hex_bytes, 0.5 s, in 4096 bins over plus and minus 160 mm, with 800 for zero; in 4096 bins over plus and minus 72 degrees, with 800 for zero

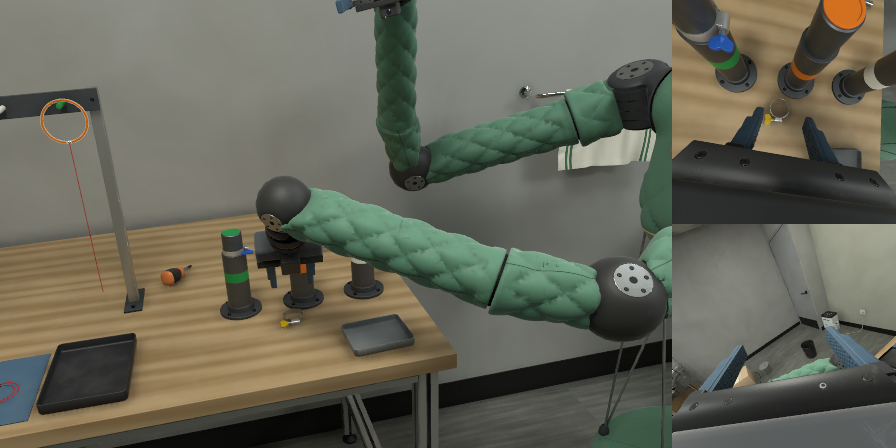R 63 44 1085, -23 7 -97, -95 20 24, 110. L -111 511 1023, -5 87 50, 99 0 11, 55. Camera 609, -2 37 93, 100 6 0

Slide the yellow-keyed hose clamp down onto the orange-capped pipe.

80C7FB8018008008000008008047F8800800800809
